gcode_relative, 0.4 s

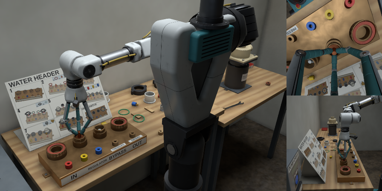R 456 115 109, 0 2 -100, 86 52 1, 9, tips 0 -11 198, 9 6 199, -9 6 199. Base. Camera -439 560 787, 67 -58 -47, -65 -76 1

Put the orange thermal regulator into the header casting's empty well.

G91 G1 X0.4 Y0.2 Z-5.7 A0.0 B0.0 C0.0 S0.0
